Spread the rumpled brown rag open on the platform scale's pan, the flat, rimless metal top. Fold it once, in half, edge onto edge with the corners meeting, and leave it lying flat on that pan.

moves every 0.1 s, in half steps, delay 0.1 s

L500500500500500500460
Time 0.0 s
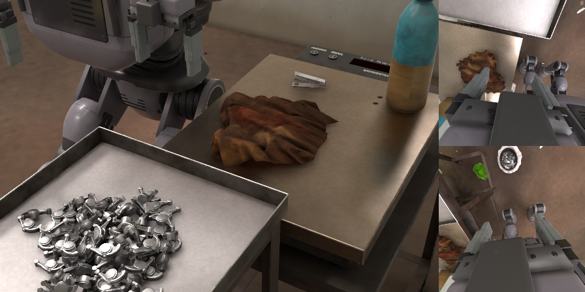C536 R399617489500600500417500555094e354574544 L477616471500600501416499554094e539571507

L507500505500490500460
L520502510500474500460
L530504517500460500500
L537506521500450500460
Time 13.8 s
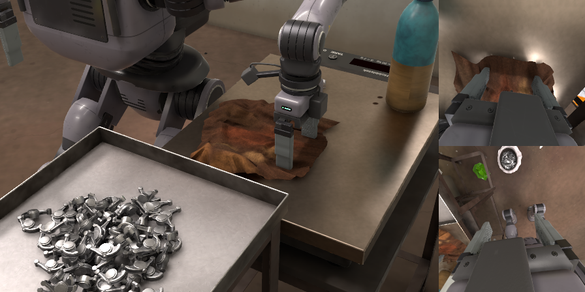C536 R399617489500600500417500555094e354574544 L532658465501600502446502416094e556598532

hold
L500502502
L500494502
L500484502502500498490
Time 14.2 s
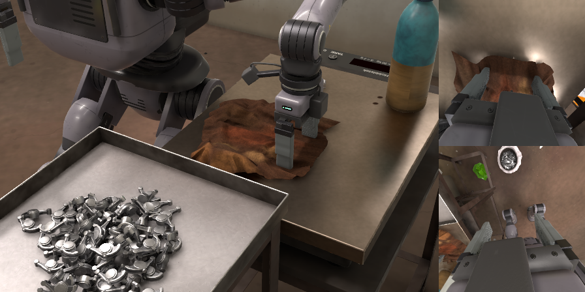C536 R399618489500600500417500555094e354574544 L533658466501600502446503416094e556598532

L500462500502500498490
L503446504502498500490
L517452515500488500500
L532468528500480500460
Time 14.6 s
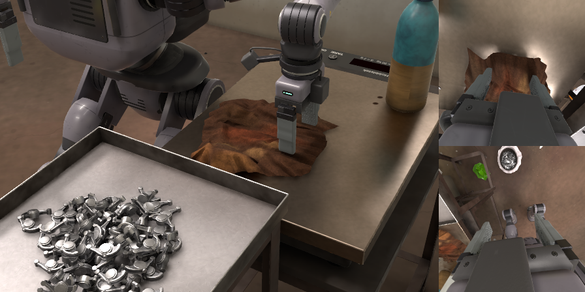C536 R399617489500600500417500555094e354574544 L534649467502600503449504414084e556596534

L530500527500480500460
L517532515500488500460e502510520
L507548505500494500500e502512508
L502548502
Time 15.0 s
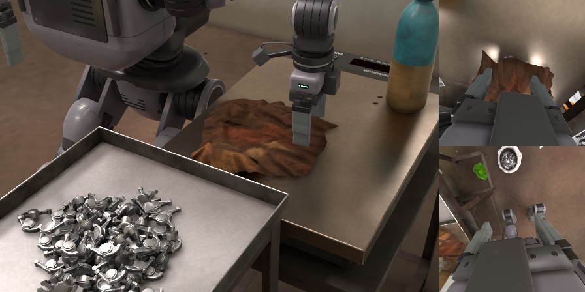C536 R399618489500600500417500555094e354575544 L538653471502600503458503409064e557597539

L500538502500500500460
L500526500500500500540
L500514502500500500540
L503506504500500500540
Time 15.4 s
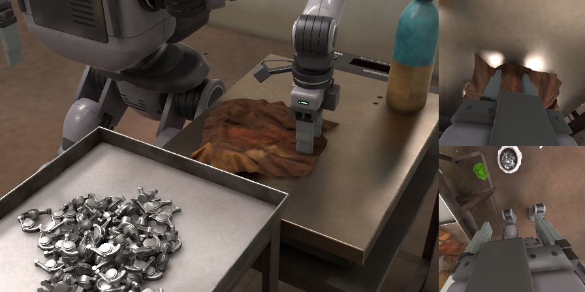C536 R399617489500600500417500555094e355575544 L539658471502600503459503409044e557597539

L507506513500500500540
L508506521502500500522
L512504528
L512504530
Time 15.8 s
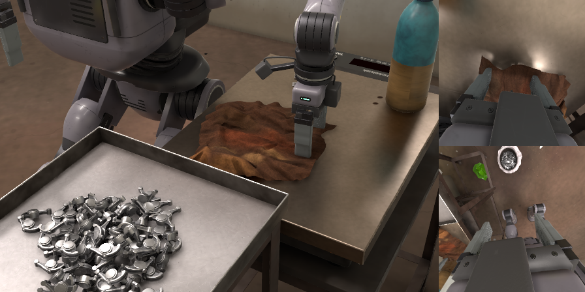C536 R399617489500600500417500555094e355575544 L540658474501600502459502409094e556597542

L514504528
L511504526
L507504517
L504504509
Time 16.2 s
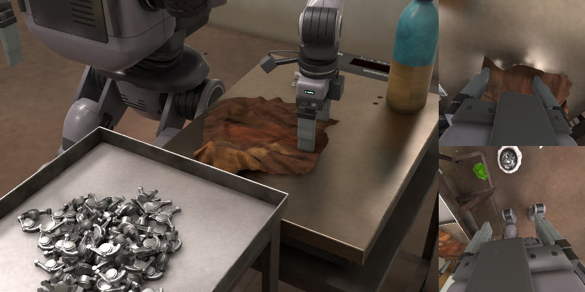C536 R399617489500600500417500555094e355575544 L542658479501600502459503409094e556596548

L501504504502502500500
hold
hold
L500492502
